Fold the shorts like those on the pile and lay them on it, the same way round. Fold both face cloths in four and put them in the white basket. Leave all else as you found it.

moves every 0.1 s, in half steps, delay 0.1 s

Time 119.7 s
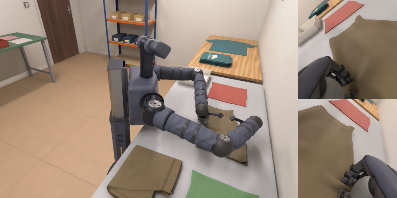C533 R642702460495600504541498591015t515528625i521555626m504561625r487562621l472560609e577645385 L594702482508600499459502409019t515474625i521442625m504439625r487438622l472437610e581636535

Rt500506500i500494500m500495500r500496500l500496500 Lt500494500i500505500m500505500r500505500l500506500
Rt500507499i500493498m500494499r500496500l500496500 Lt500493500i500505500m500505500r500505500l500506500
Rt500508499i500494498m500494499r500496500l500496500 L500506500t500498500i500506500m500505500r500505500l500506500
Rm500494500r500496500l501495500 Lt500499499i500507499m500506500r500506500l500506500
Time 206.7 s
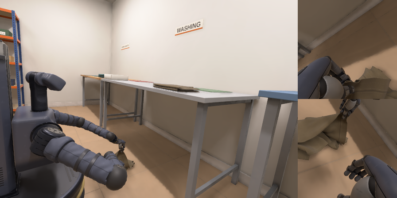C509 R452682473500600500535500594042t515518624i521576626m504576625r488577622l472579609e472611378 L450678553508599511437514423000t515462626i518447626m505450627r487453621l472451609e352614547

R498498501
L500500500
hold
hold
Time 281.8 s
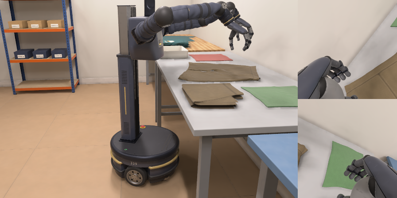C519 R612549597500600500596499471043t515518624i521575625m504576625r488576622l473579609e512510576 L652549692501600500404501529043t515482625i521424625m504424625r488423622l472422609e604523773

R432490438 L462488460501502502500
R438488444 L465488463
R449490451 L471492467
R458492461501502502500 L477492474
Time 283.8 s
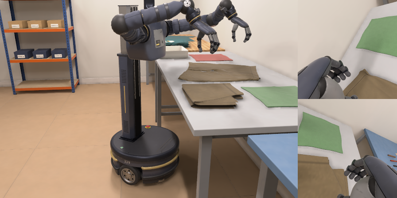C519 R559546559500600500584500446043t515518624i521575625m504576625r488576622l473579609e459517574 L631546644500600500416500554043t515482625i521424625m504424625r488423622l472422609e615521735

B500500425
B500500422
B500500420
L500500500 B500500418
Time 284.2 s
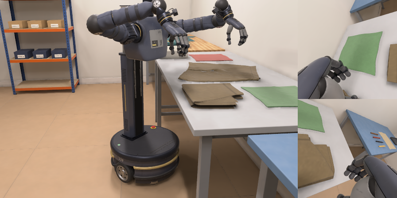C519 R521546547500600500570500428043t515518624i521575625m504576625r488576622l473579609e429517585 L611546613500600500431500572043t515482625i521424625m504424625r488423622l472422609e617521705

B500500418
L498500501 B500500420
B500500423
B500500426
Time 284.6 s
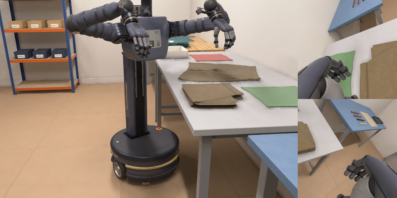C519 R481546544500600500550500414043t515518624i521575625m504576625r488576622l473579609e400517603 L584546586500600500450500587043t515482625i521424625m504424625r488423622l472422609e612521674

B500500431
B500500437
L503500501 B500500443
B500500450
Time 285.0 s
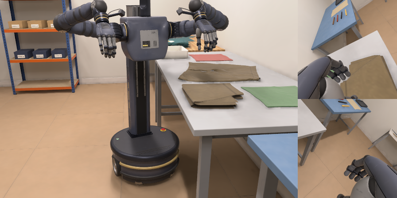C519 R449546549500600500533500405043t515518624i521575625m504576625r488576622l473579609e381517623 L558546570500600500468500595043t515482625i521424625m504424625r488423622l472422609e602521651

B500500458
B500500467
R504498501 L503500501 B500500476
B500500486
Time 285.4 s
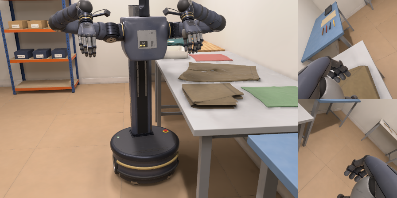C519 R432546554500600500522500403043t515518624i521575625m504576625r488576622l473579609e373517634 L543546564500600500478500598043t515482625i521424625m504424625r488423622l472422609e596521640

R504500499 L504500501 B501500495
R504500499 L504500501 B506500500
B515500501
B526500500
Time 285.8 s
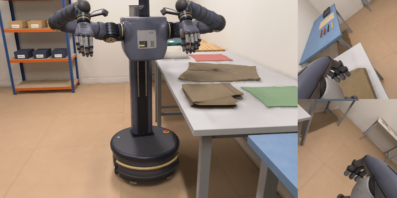C519 R432545552500600500521500402043t515518624i521575625m504576625r488576622l473579609e373517632 L543545561500600500479500598043t515482625i521424625m504424625r488423622l472422609e596521636

B536500500
B545500500
B553500499
B559500499
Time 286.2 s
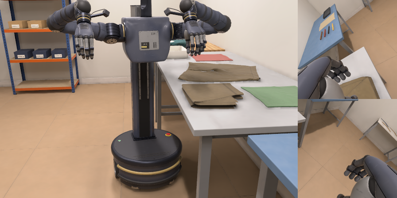C519 R436546534500600500521500402043t515518624i521575625m504576625r488576622l473579609e377517614 L547546543500600500479500598043t515482625i521424625m504424625r488423622l472422609e600521618

B563500499
B566500499
B568500499
B568500499
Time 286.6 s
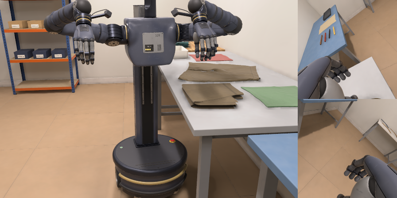C519 R442546506500600500521500402043t515518624i521575625m504576625r488576622l473579609e383517587 L553546515500600500479500598043t515482625i521424625m504424625r488423622l472422609e606521590

B566500499
B562500500
B556500500
B549500499
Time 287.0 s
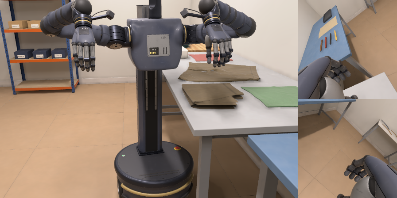C519 R448546479500600500521500402043t515518624i521575625m504576625r488576622l473579609e389517561 L558546488500600500479499598043t515482625i521424625m504424625r488423622l472422609e612521563

B541500499
B533500500
B523500500
B512500500
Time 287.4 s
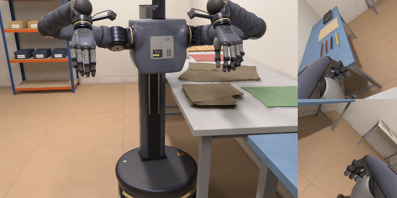C519 R451546465500600500521500402043t515518624i521575625m504576625r488576622l473579609e392517546 L561546473500600501479499598043t515482625i521424625m504424625r488423622l472422609e615521549

hold
hold
hold
hold
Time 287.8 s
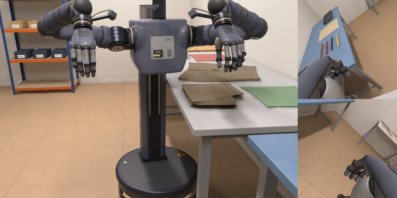C519 R451546465500600500521500402043t515518624i521575625m504576625r488576622l473579609e392517546 L561545473500600500479500598043t515482625i521424625m504424625r488423622l472422609e615521548

hold
B500500501
B500500504
B500500509
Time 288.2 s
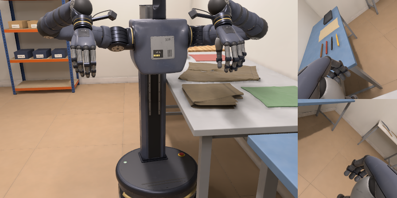C519 R451546464500600500521500402043t515518624i521575625m504576625r488576622l473579609e392517545 L562546473500600500479500598043t515482625i521424625m504424625r488423622l472422609e615521548

B500500515
B500500520
B500500525
R503498501 B500500529
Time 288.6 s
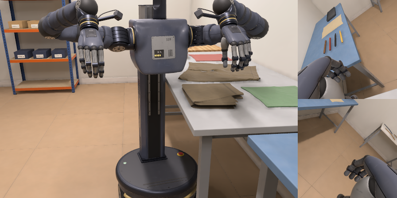C519 R460546461500600500527500404043t515518624i521575625m504576625r488576622l473579609e397517539 L570546476500600500473500596043t515482625i521424625m504424625r488423622l472422609e619521554

B500500534
R502500499 L503500501 B500500538
B500500543
B500500547
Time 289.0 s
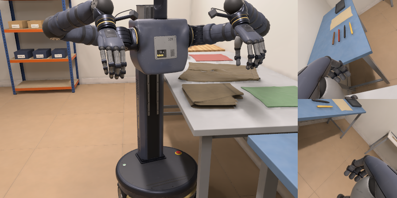C519 R479546456500600500537500407043t515518624i521575625m504576625r488576622l473579609e407516526 L586546484500600500463500593043t515482625i521424625m504424625r488423622l472422609e626521567

B500500551
B500500555
R503500501 B500500559
B500500562
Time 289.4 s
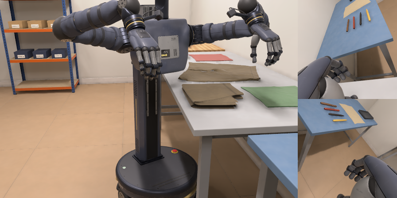C519 R506546453500600500552500415043t515518624i521575625m504576625r488576622l473579609e424516510 L607546498500600500448500585043t515482625i521424625m504424625r488423622l472422609e633521587

L503500501 B500500566
B500500569
B500500572
B500500574
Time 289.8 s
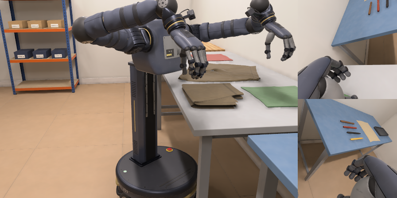C519 R541546456500600500569500427043t515518624i521575625m504576625r488576622l473579609e448516495 L631546521500600500432500573043t515482625i521424625m504424625r488423622l472422609e637521613

B500500577
L499498503 B500500579
R501498502 B500500581
B500500583
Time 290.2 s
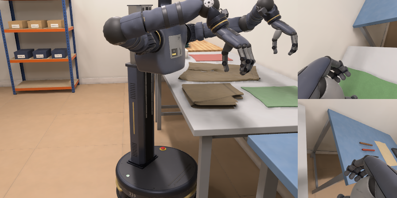C519 R578546468500600500584500446043t515518624i521575625m504576625r488576622l473579609e479516484 L650546553500600500416500555043t515482625i521424625m504424625r488423622l472422609e635521644

L501500502 B500500585
B500500586
B500500586
B500500587
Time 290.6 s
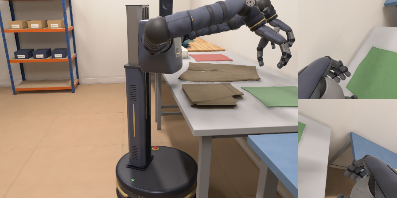C519 R615546491500600500595500469043t515518624i521575625m504576625r488576622l473579609e515516481 L663546591500600500405500531043t515482625i521424625m504424625r488423622l472422609e625521675

B500500588
B500500588
B500500587
B500500586
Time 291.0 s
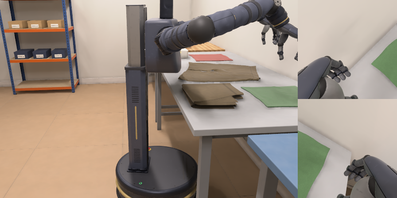C519 R645546523500600500600500495043t515518624i521575625m504576625r488576622l473579609e551516487 L665546632500600500400500505043t515482625i521424625m504424625r488423622l472422609e606521703

B500500585
B500500585
B500500583
B500500581
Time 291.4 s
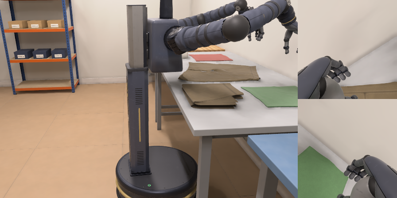C519 R665546560500600500598500520043t515518624i521575625m504576625r488576622l473579609e584516502 L657546671500600500402500480043t515482625i521424625m504424625r488423622l472422609e582521725

B500500579
B500500578
B500500575
B500500572
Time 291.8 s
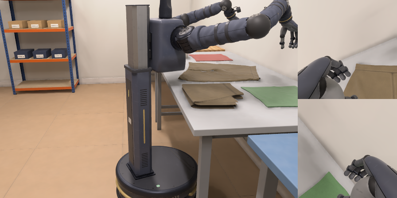C519 R675546598500600500590500543043t515518624i521575625m504576625r488576622l473579609e609516522 L641546704500600500409500458043t515482625i521424625m504424625r488423622l472422609e555521739

B500500568
L499498498 B500500565
B500500562
B500500559
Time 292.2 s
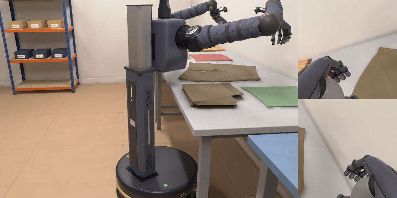C519 R676546631500600500580500560043t515518624i521575625m504576625r488576622l473579609e627516544 L622546728500600500420500440043t515482625i521424625m504424625r488423622l472422609e531521746

R499500498 L500500500 B500500555
B500500550
L501500497 B500500546
B500500542
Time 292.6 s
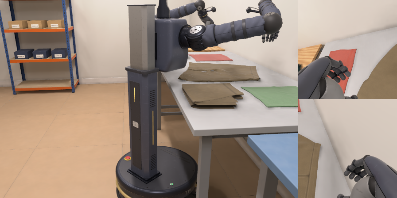C519 R672546657500600500570500571043t515518624i521575625m504576625r488576622l473579609e637516563 L603546744500600500430500429043t515482625i521424625m504424625r488423622l472422609e511521747

B500500538
B500500533
R501500497 B500500528
B500500524
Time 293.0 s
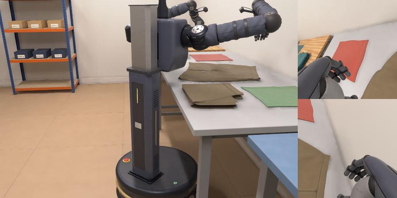C519 R667546673500600500562500578043t515518624i521575625m504576625r488576622l473579609e642516576 L590546753500600500438500422043t515482625i521424625m504424625r488423622l472422609e498521747

B500500519
L502500499 B500500514
R499498498 L502500499 B500500509
hold
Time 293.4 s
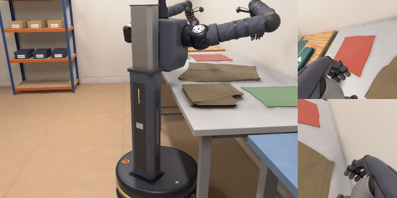C519 R665546680500600500559500581043t515518624i521575625m504576625r488576622l473579609e644517582 L584546757500600500441500419043t515482625i521424625m504424625r488423622l472422609e492521746

hold
hold
R505514509500498500500t500501500m500499500r500497500l500497500 L501512502500498500500t500498500r500503500l500503500
R509528520500496500500t500508499i500497499m500498499 L501528504500496500500t500492499i500503500m500502500
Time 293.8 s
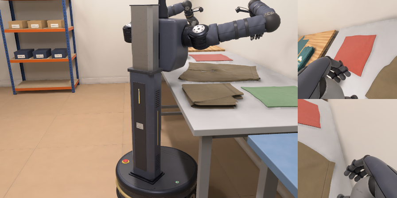C519 R665547681500600500558500581043t515518624i521575625m504576625r488576622l473578609e644517583 L584547757500600500442500419043t515482625i521424625m504424625r488424622l472423609e492521746

R511538528500496500500t500503500i500498500m500497500 L501540504500494500500t500497500m500503500l500502500
R514542529500494500500t500507499i500497500m500498500 L499544504500494500500t500493499i500503500m500502500
R515548533500494500500t500498501i500500501 L500548506500494500500t500502500i500501500m500501500
R516554537500494500500 L502552506500492500500
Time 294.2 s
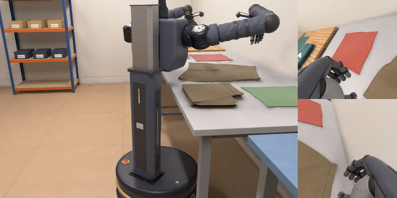C519 R668556687500600500555500584034t515524624i521573625m504573625r488574622l473576609e646518588 L584556758500600500445500416034t515476624i521427625m504426625r488426622l472424609e492526747

R517558541500492500500 L502558508500490500500
R518560543502492499500t500499500 L501562508500490500500
R518562544502492499500e505508541 L500562506500490500500e501524504
R520562544502492499500e500500525 L500562506500490500500e502522499
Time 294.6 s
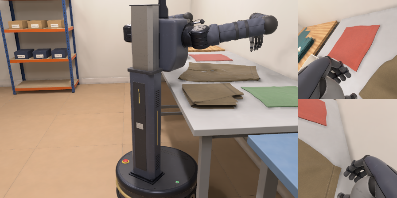C519 R672569697500600500550501587038t515521625i521573626m504573625r488573622l473576609e647521596 L585569759500600500452500412037t515479624i521427625m504427625r488426622l472424609e493532747

R520560544502492499500e504516547 L502562506500490500500
R520562542500492500500 L502560506500492500500
R517560541500492500500 L502558508500492500500
R517554539501494497500 L502556506500492500500
